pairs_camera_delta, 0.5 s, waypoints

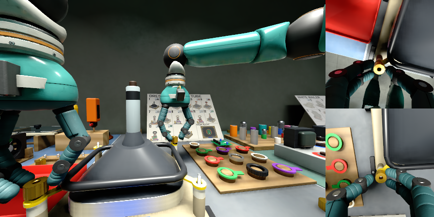R 38 81 336, 0 100 3, -99 0 -11, 21, tips 0 -20 145, 12 18 146, -12 18 147. L -161 88 140, 0 100 4, 94 -1 33, 21, tips 0 20 145, 12 -18 146, -12 -18 146. Base. Head -7 2. Camera 197, 0 -100 -4

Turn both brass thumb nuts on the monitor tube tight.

R: position x=+0 y=-1 z=+0 rotation rx=+0.0 ry=-66.9 rz=-2.3 grip=-1 thumb thumb_x=+0 thumb_y=+1 thumb_z=+0 index index_x=+0 index_y=+0 index_z=+0 middle middle_x=+0 middle_y=+0 middle_z=+0 | L: position x=-2 y=+0 z=+1 rotation rx=+0.2 ry=-66.3 rz=-2.3 grip=-1 thumb thumb_x=+0 thumb_y=+0 thumb_z=+0 index index_x=+0 index_y=+0 index_z=+0 middle middle_x=+0 middle_y=+0 middle_z=+0 | base forward=+0 left=+0 turn_left=+0.0 | head pan=+0.1 tilt=+0.1
